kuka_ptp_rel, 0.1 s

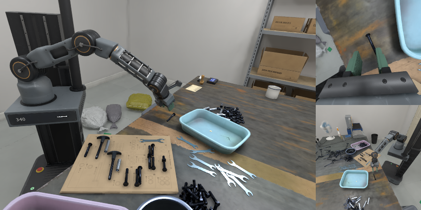R joints -71 59 64 42 45 106, 190 640 93, -35 45 -82, 87 48 -11, 36. Torso joints 464. Camera 998 359 540, -85 24 -46, 24 97 6

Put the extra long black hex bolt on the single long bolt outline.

PTP_REL {A1 -0.67, A2 2.46, A3 -4.42, A4 -1.86, A5 2.02, A6 -0.65}
